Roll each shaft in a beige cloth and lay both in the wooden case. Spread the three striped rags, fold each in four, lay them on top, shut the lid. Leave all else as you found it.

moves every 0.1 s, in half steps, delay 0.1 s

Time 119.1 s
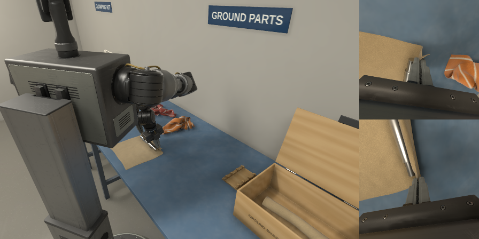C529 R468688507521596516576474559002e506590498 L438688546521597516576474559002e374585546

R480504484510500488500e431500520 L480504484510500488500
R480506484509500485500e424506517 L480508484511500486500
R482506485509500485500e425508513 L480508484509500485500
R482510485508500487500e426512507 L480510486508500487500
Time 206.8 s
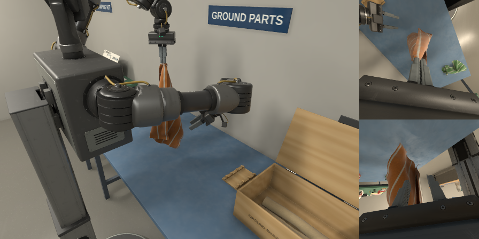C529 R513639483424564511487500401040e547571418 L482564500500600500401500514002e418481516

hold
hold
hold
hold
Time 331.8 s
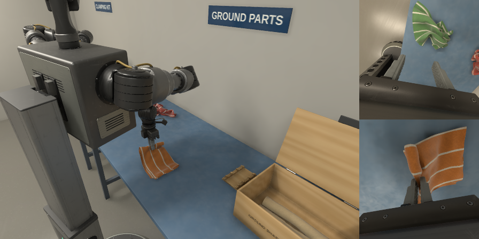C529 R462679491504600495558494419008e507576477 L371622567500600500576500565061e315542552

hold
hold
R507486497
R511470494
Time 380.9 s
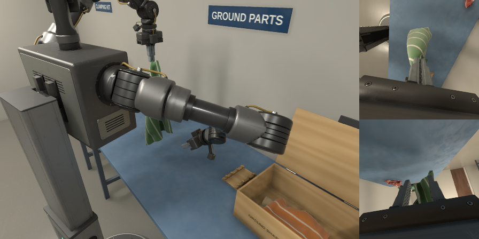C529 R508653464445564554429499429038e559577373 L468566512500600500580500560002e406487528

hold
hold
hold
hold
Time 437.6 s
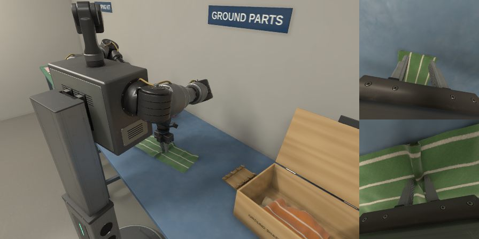C529 R477698509500600500578500438024e525596489 L430668543500600500562500578045e396566581

hold
R500506500498500500494
hold
R500506500500500500500
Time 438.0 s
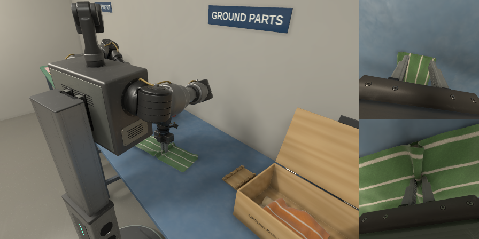C529 R477698509500600500578500438013e525596489 L431668543500600500562500578045e396566581

hold
R500506498500500500493
R500506498500500500493e500494502
Re498498502
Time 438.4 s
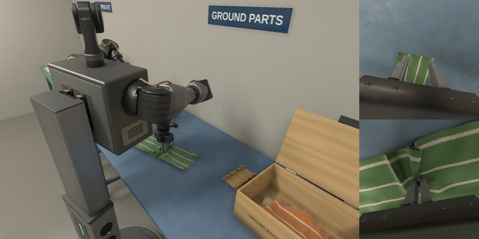C529 R477698509500600500578500438006e524596489 L431668543500600500562500578045e396566582

hold
hold
R500506498500500500490
hold
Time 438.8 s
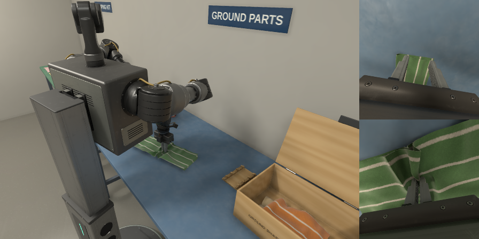C529 R477698509500600500578500438006e524595489 L431668543500600500562500578045e396566581

hold
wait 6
R500492498
R500478498
R502466500
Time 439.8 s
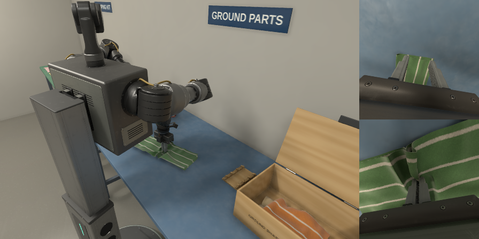C529 R477697509500600500578500438003e524595489 L431668543500600500562500578045e396566581

R502460500
R500456500
R500456500
R500454500
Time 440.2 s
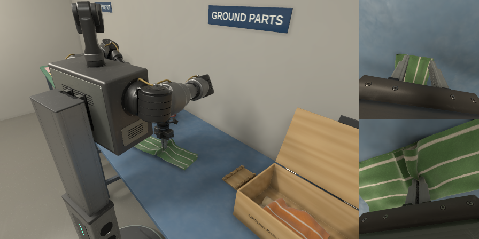C529 R477690509500600501578500438003e526589490 L431668543500600500562500578045e396566581

R500452500
R500446500
R500442500
R500440500
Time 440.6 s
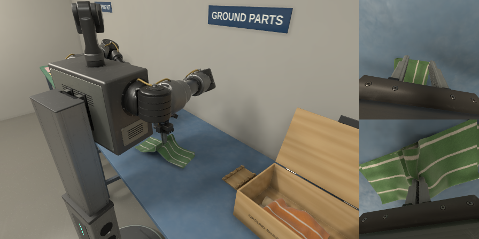C529 R477680509500600501578500438003e527582490 L431668543500600500562500578045e396566582

R500440500e504448501
R500438500
R500438500
R500442500
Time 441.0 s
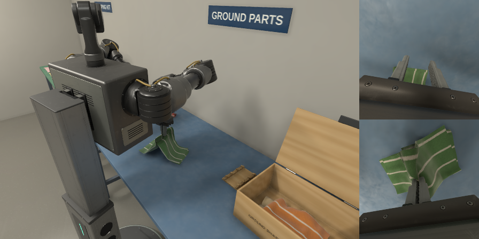C529 R477668509500600501578500438003e528572490 L431668543500600500562500578045e396566582

R500442500e501440496
R502444500e495428495
R502448500e497438493
R500456502e497454493
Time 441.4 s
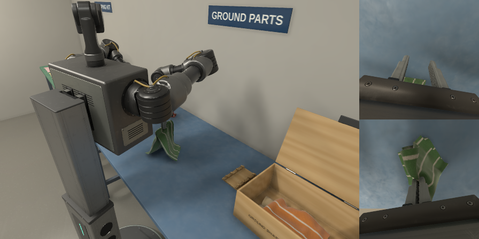C529 R478656509500600501578500438003e528561489 L431668543500600500562500578045e396566581

R502460502
R504464503
R504462503
R502464502
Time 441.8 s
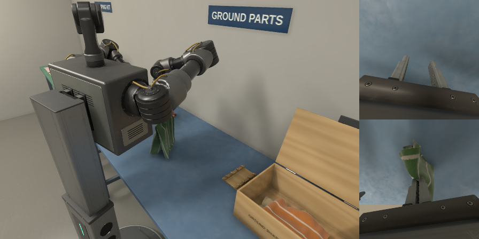C529 R478648510500600500578500438003e528553488 L431668543500600500562500578045e396566581

R502468502
R502480502
hold
hold
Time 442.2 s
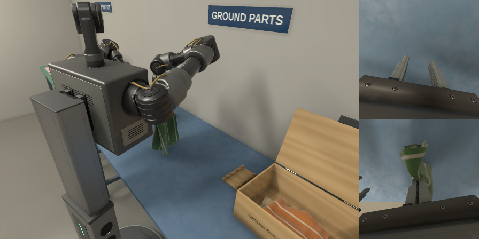C529 R478642510500600500578500438003e529548486 L431668543500600500562500578045e396566582

hold
hold
hold
hold
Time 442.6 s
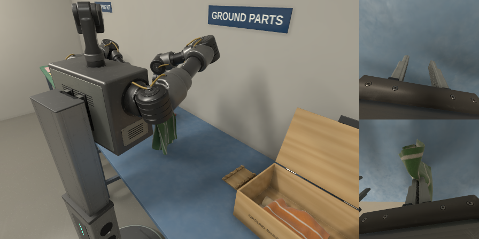C529 R478642510500600500578500438003e529548486 L431668543500600500562500578045e396566582

hold
hold
hold
hold
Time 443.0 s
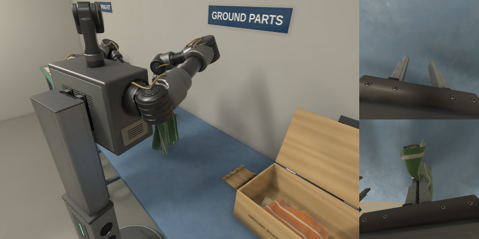C529 R478642510500600500578500438003e529548486 L431668543500600500562500578045e396566582

hold
hold
hold
hold
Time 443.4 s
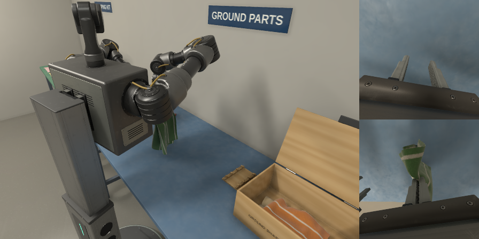C529 R478642510500600500578500438003e529548486 L431668543500600500562500578045e396566582

hold
hold
hold
hold
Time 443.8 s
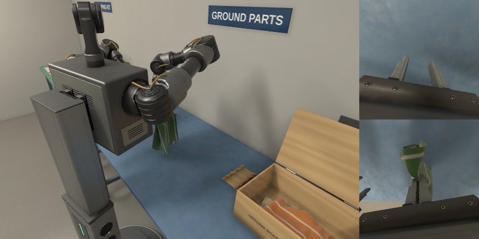C529 R478642510500600500578500438003e529548486 L431668543500600500562500578045e396566582

hold
hold
hold
R508510491500504500500
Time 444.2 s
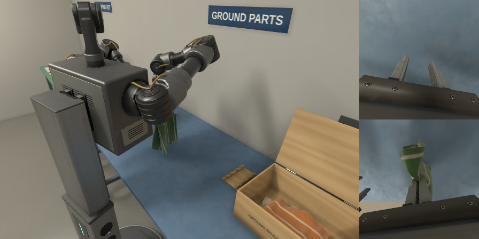C529 R478642510500600500578500438003e529548486 L431668543500600500562500578045e396566582

R515522484500508500500
R522530478500510500500
R527528474500510500500
R530526469500510502500
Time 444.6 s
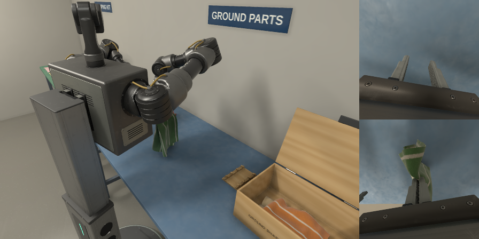C529 R481645508500600500576500435003e531551486 L431668543500600500562500578045e396566582

R532522467500512502500
R535516464502512502500
R537512464502512500500
R537512462502510500500
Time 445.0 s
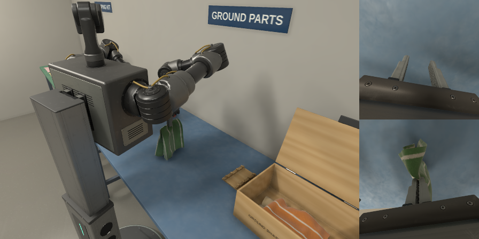C529 R487650502499600501570501429003e539555481 L431668543500600500562500578045e396566582

R535512462502510502500
R535514462502510502500
R535518464502510502500e539512464
R533526463502506502500e539518464
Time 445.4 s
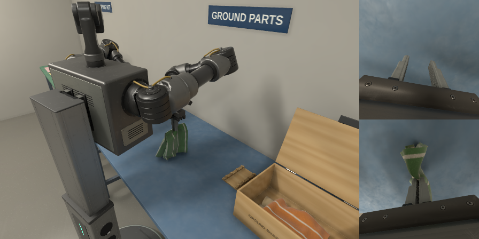C529 R494652494498600502565503424003e547557474 L431668543500600500562500578045e396566582

R531532465504504503500
R528538466504502503500
R528540468506502503500
R528540468506502503500
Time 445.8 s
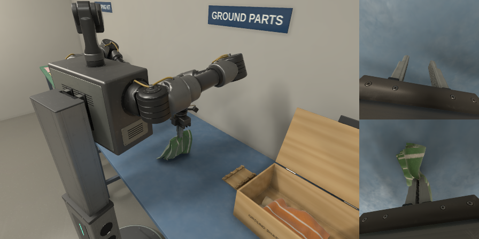C529 R501658487496600504563506422003e555563467 L431668543500600500562500578045e396566582

R528540468506502503500
R528540470506500503500
R528542468506500503500
R528540468505502505500
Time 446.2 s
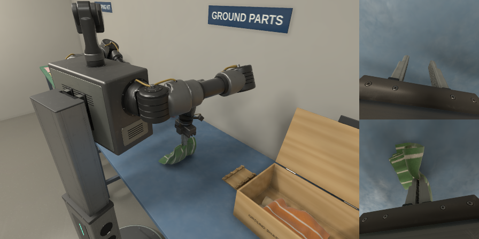C529 R506667481494600508562510422003e562572458 L431668543500600500562500578045e396566582

R528540468
R528540468504502503500
R528540468506502503500
R526540470506502503500e525532429
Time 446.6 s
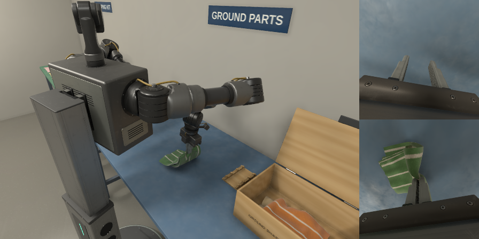C529 R512675475492599510561513422003e568580445 L431668543500600500562500578045e396566582

R528540470506500503500e519530430
R528540468506500503500
R526540468505502505500
R526536470505502505500
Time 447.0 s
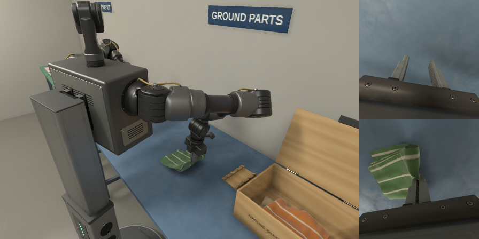C529 R517683469490598514560517422003e572587431 L431668543500600500562500578045e396566582

R526534470
R523528474506500503500
R521524475506500503500
R521522475506500503500
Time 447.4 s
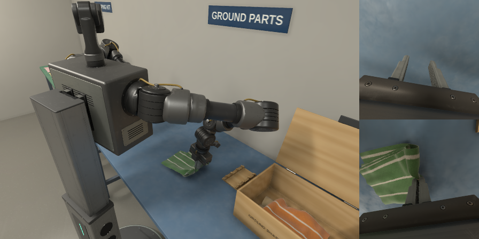C529 R522690463487598517559521422003e574591417 L431668543500600500562500578045e396566582

R519520475504500503500
R518516477504502503500
R516512478504502503500
R513510482
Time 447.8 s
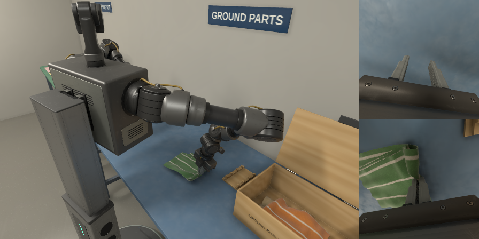C529 R526694458485597520559524423003e574593406 L431668543500600500562500578045e396566582

R511508482
R511506484
R513506484
R508504489
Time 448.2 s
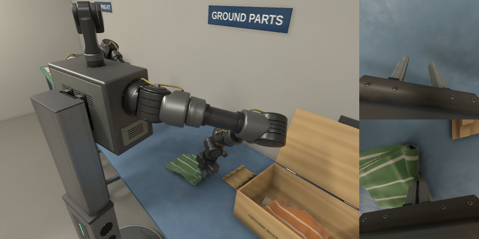C529 R528695455485597521558526423003e573593400 L431668543500600500562500578045e396566582

hold
hold
R500500500
hold
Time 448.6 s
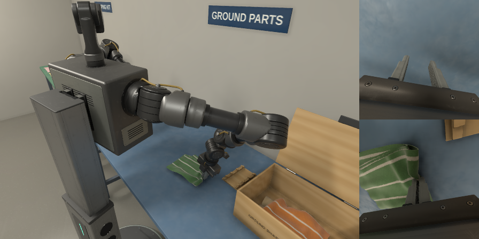C529 R530696453485597521558526423003e573593399 L431668543500600500562500578045e396566581

R500500500500500502500 L507500497498500500497
L522502490
L540506481496504497500
L558508472495506495497
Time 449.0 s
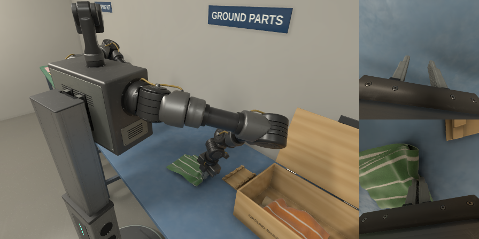C529 R529696453484597521558526423003e573593399 L433668542500600499562500578042e397567581

L575510465493506493492
L587510459491506492500e562514483
Re501496504 L593510458492506490495e567514477
L595512456492508490500e567518477
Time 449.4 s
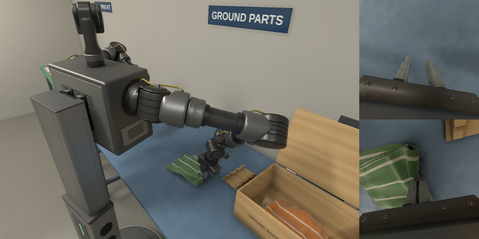C529 R529696453484597521558526423003e573593399 L448670535505600494566501575029e408570579

L596512454492508490496e561522476
L596512454489506492500e560526472
L593510456489506492495e558522470
L595510456492506490500
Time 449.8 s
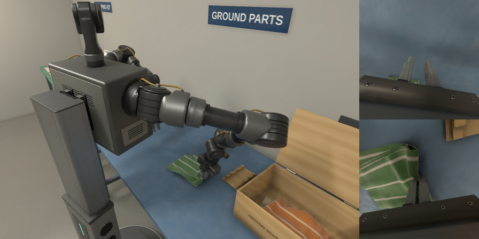C529 R529696453484597521558526423003e573593399 L467673526510599487569502572020e421574573

L595512456492508490495
L596512454492508490500
L593512456492506490496
L591510457492506490500e550520460
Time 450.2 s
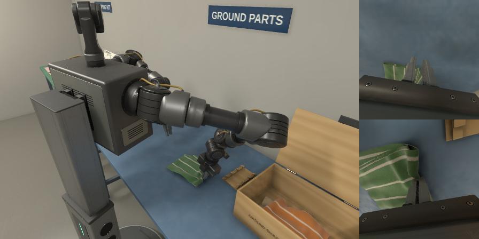C529 R530696453484597521558526423003e573593399 L486675517515597481573503568011e433579566

L582512460492506490500e548516460
L569516464493506493500e537522464
L556520469495504493497e532524467
L550524472495504493500
